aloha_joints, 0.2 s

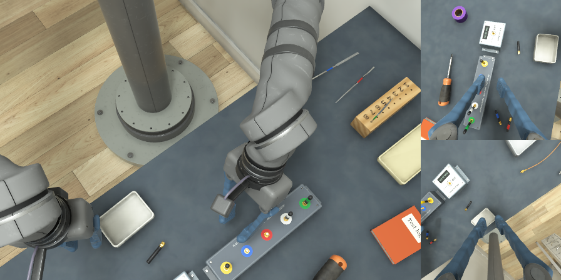R joints 66 36 -49 78 119 -141 105, 620 -305 156, 0 0 -100, -34 -94 0, 22. L joints 71 0 -60 49 87 -90 -11, 713 -68 109, 23 -32 -92, -96 -22 -17, 30. Camera 801 -167 821, -33 18 -93, 48 88 0
[1.231, -0.002, -1.048, 0.860, 1.520, -1.565, -0.192, 0.24, 1.147, 0.636, -0.858, 1.361, 2.074, -2.457, 1.827, 0.18]

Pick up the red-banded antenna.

[1.209, 0.107, -1.107, 1.068, 1.680, -1.880, 0.005, 0.24, 1.147, 0.636, -0.859, 1.361, 2.074, -2.458, 1.828, 0.17]
